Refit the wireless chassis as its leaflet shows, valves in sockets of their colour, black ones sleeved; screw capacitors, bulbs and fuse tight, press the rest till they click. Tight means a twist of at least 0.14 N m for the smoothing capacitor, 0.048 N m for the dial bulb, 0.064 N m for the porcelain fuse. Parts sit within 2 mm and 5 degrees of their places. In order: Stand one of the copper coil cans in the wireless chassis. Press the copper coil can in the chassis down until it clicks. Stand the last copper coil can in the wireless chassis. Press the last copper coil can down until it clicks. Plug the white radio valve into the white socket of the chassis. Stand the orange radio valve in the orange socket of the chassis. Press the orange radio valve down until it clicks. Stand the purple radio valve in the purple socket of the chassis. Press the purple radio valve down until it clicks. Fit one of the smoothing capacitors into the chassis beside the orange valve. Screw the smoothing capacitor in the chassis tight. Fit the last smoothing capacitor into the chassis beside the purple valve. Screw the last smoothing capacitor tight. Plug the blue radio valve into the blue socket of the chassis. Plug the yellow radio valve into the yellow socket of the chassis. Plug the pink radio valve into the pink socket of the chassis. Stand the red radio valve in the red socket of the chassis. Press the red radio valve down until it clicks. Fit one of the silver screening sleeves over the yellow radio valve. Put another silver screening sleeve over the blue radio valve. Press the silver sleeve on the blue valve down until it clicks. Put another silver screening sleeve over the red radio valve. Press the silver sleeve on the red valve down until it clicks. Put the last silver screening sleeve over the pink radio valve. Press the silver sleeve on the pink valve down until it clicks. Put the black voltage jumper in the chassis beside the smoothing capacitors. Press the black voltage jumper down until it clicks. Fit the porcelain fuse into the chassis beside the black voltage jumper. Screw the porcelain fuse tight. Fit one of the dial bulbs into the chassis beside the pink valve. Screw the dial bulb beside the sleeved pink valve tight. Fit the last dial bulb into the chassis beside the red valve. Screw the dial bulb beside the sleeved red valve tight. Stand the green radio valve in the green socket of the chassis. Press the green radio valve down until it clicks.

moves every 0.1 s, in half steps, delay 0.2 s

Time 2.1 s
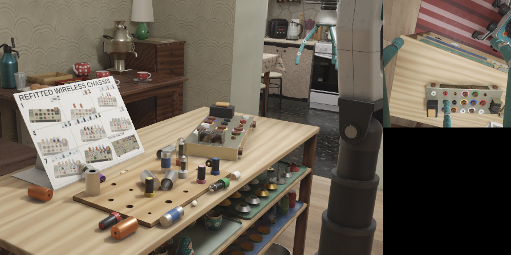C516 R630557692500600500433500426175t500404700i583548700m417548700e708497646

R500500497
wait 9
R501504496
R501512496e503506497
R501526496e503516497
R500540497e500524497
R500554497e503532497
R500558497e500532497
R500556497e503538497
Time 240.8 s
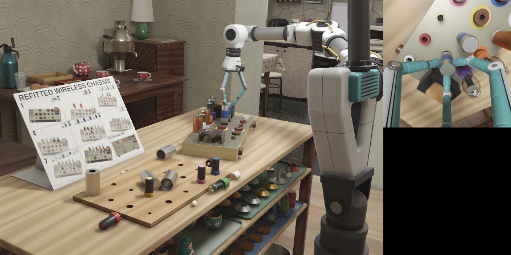C516 R542606713496600501402496521023t500483697i515509698m483509699e623529667

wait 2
Rt500517494i474489490m526487489
Rt500506498i491496497m509495497
Rt500499500i501500500m499500500
Rt500499500i501501500m499501500
Rt500499500i501501500m499501500
Rt500499500i501501500m499501500
Rt500498500i502501500m498501500
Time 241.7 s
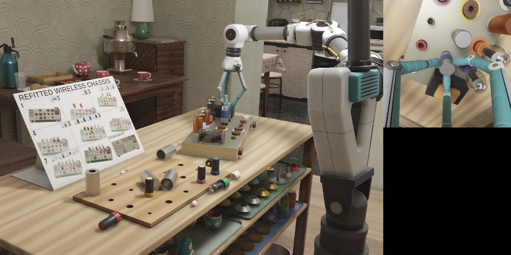C516 R542605714496600501405495531029t500479698i518510698m481510699e623529667

Rm499501500
hold
Rt500499500i502501500m498501500
R501502496500492500500t500498501i502501501m498502500
R501500496503454500500t500497501i502501501
R500500497504412498500t500497501m499501500
R501500499506378497500t500498501i501501500e492506500
R501502499506364497500
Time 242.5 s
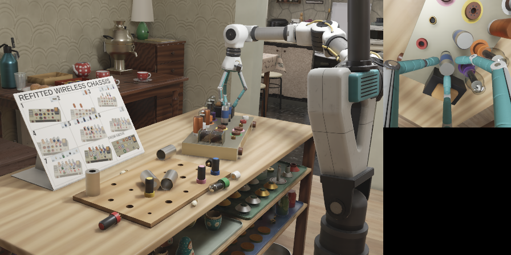C516 R542605713495600501401495512037t500475699i522512699m478513699e623530667

R500500497507358498500
R501500496507356498500
R501500496507356498500
R501500496507356498500
R500502497507356498500e496508502
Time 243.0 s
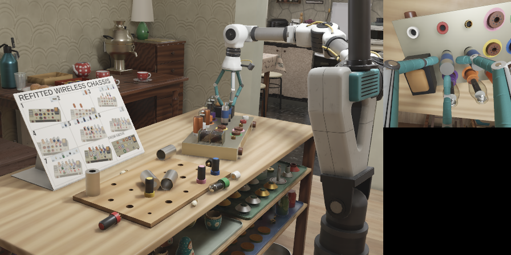C516 R542605714496600501434498425039t500474699i522513699m478512699e623531668

R500500497507356498500
R500500497507356498500
R501498496507356498500
R501500496506356497500
R501500496506356497500e492504500
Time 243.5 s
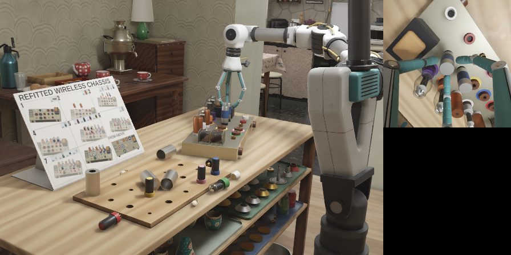C516 R542605714496600501528503404039t500474699i522513699m478513699e624533668

R500500497507356498500
R500500497507356498500
R500500497507356498500
R501500496507356498500
R500500497507358498500
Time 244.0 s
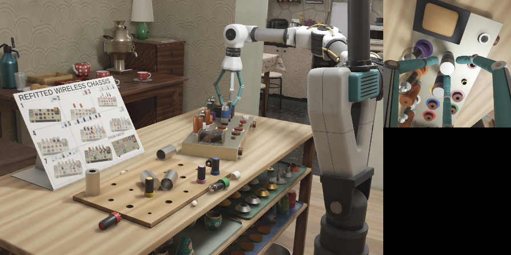C516 R542605714496600501596504472039t500474699i522513699m478513699e623534668

R500500497507358498500e494500500
R503500497506356497500
R501500496506356497500
R501500496506356497500
R500500497506356500500
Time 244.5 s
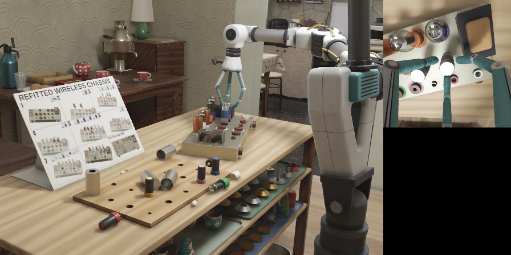C516 R542605714496600502575502566039t500474699i522513699m478513699e623535668

R500500497506356500500
R500500497507356498500
R500500497507356498500
R501500496506364497500e493500499
R501500496504400498500
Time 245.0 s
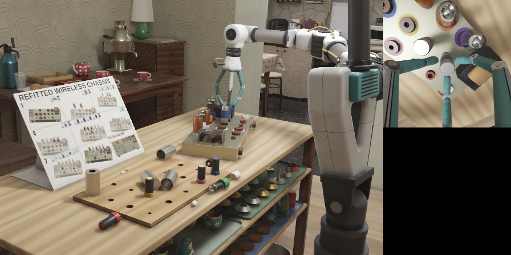C516 R542605714496600502485498599039t500474699i522513699m478513699e624537669

hold
hold
Rt500503500i498499500m502499500
Rt500505500i497498500m504498500
Rt500505500i497498500
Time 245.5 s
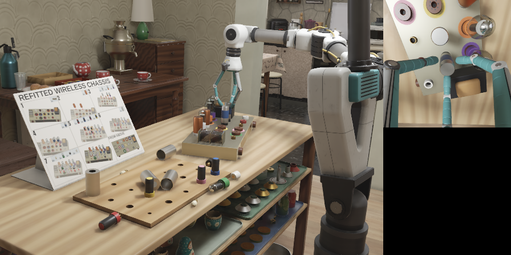C516 R542605713496600501444496583038t500475699i522513699m478513699e624536669

Rt500504500i497498500m504498500
Rt500504499i496497499m504498499
Rt500513496i484490495m516490495
Rt500515495i482489493m519489493
Rt500515495i482490493m520488492
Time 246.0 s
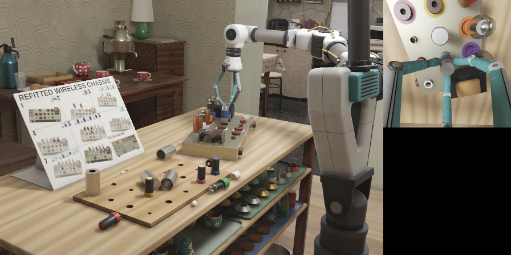C516 R542605714496600501445496583025t500482699i516509699m483510699e624536669

R500500497500506500500m518489493
R500500497497544500500t500512496i485492494m517490494
R500500497497586500500i486492495m516491494
R500500497496622502500t500511497i486493495m515491495
R500500497496636502500m514491495
R500500497494642503500t500510497i486494495
